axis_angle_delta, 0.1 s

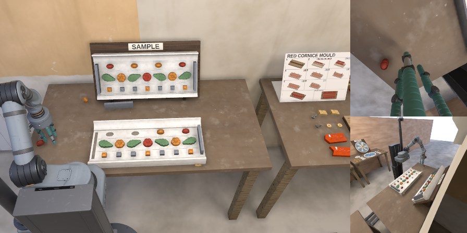R 432 223 78, -1 -1 -100, 13 -99 1, 46. Base. Camera -503 -326 1314, 64 -7 -76, -9 -100 2

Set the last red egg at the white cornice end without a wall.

position: 1.4 4.9 -0.1; rotation: 0.49 -0.14 -0.86 1.2
base: 0.0 0.0 0.0
